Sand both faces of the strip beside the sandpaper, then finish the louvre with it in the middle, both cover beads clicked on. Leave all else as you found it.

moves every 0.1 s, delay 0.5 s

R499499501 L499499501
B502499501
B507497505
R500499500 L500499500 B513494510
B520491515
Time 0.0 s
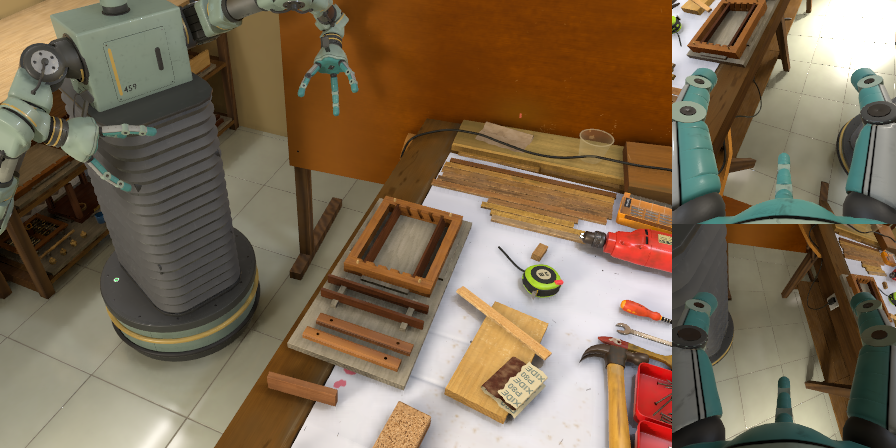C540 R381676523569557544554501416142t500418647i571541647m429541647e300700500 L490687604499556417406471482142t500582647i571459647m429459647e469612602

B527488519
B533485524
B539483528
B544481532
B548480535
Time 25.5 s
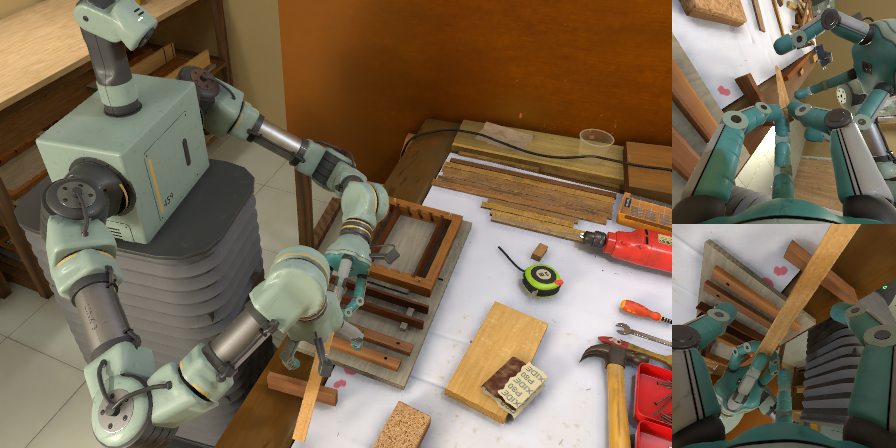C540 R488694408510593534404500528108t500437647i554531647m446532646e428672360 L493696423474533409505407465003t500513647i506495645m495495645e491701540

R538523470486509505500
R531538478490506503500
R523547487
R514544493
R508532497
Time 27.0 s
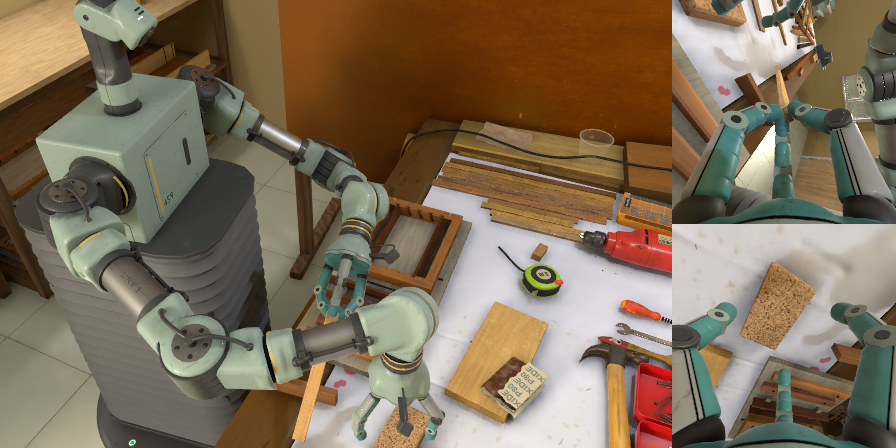C540 R518710381500600500413500550109t500437647i554531647m446532646e449659373 L493696423474533409505407465003t500513647i506495645m495495645e491701540

R498523501
R499519501
R499511501
hold
hold
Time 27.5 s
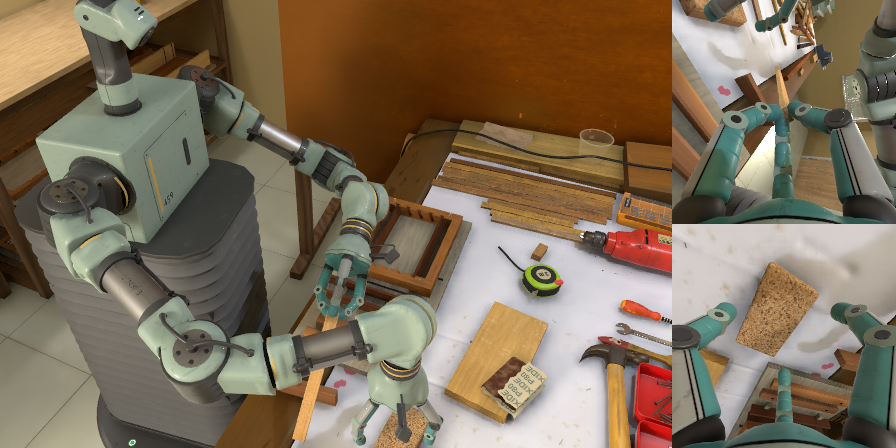C540 R518717381500600500413500550109t500437647i554531647m446532646e448664373 L493696423474533409505407465003t500513647i506495645m495495645e491701540

Rt500508500i497498500m504497500
Rt500516500i490494500m511493500
Rm511493500
Rt500506500i490494500m511494501
Rt500490500i490494500m502499501
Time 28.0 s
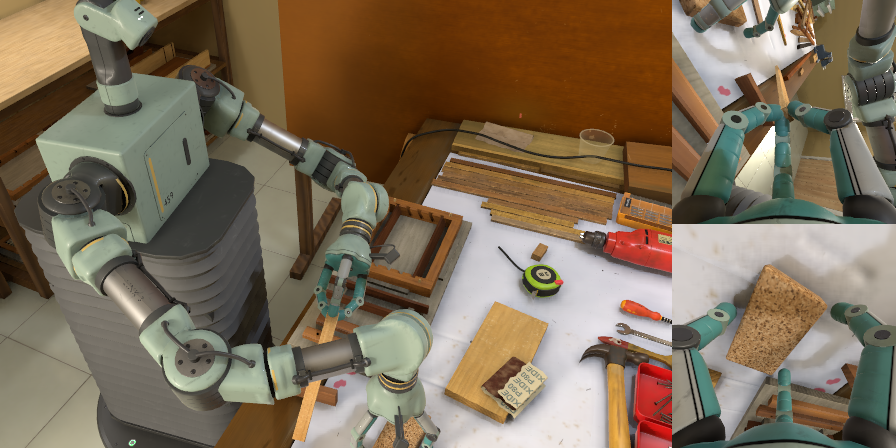C540 R518723381500600499413500550109t500437647i554531647m446532646e448667373 L493696423474533409505407465003t500513647i506495645m495495645e491701540

Ri490494500m498500500
Rt500499499i498498499m504497499
Rt500512499i492495498m514492498
Rt500504500i497498500m502499500
Ri500500501m504497500
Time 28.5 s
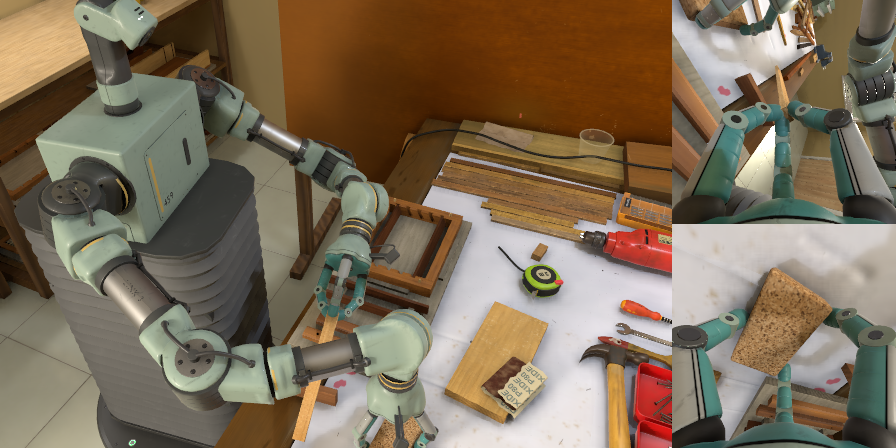C540 R518723381500600499413500550084t500450647i544525647m457525647e448667373 L493696423474533409505407465003t500513647i506495645m495495645e491701540

Rm503497500
Ri501500500
Rm504497500
hold
Rm504497500
